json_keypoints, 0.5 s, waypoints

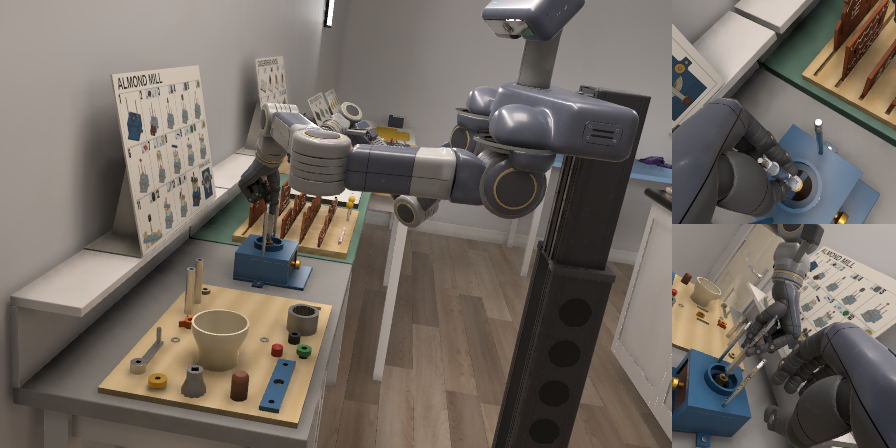R 471 -283 216, 22 48 -85, 31 79 53, 20, tips 15 30 124, 21 64 125, 4 64 125, -12 65 122, -28 67 109. L 517 -125 160, -35 -19 -92, -84 49 22, 0, tips 1 -39 122, 17 -49 125, 6 -45 63, -10 -43 56, -22 -42 50. Base. Camera 272 1210 549, 7 -95 -29, -99 -11 13
{"right": {"points": [444.7, -340.7, 318.2, 464.9, -298.8, 205.9, 477.1, -267.4, 226.7], "thumb": [14.6, 29.7, 124.1], "index": [21.0, 64.4, 125.5], "middle": [4.1, 64.0, 125.5], "ring": [-12.4, 64.6, 121.7], "little": [-27.6, 66.8, 109.4]}, "left": {"points": [559.3, -101.6, 270.2, 508.6, -119.6, 162.5, 525.4, -129.4, 158.1], "thumb": [1.5, -39.0, 122.1], "index": [17.0, -49.1, 124.6], "middle": [6.1, -44.6, 62.8], "ring": [-9.9, -42.9, 55.9], "little": [-21.7, -41.7, 50.5]}, "base": [0.0, 0.0, 0.000]}

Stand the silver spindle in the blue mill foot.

{"right": {"points": [444.7, -340.5, 318.3, 464.9, -298.8, 205.9, 477.1, -267.3, 226.8], "thumb": [14.7, 29.4, 124.2], "index": [21.0, 64.4, 124.7], "middle": [4.1, 64.8, 124.7], "ring": [-12.4, 64.6, 121.8], "little": [-27.6, 67.4, 109.2]}, "left": {"points": [559.4, -101.8, 265.4, 508.7, -119.8, 157.6, 525.6, -129.7, 153.2], "thumb": [16.0, -55.6, 117.5], "index": [20.1, -34.5, 117.9], "middle": [6.1, -44.6, 63.2], "ring": [-10.1, -43.1, 55.8], "little": [-21.2, -41.3, 50.8]}, "base": [0.1, 0.0, 0.000]}
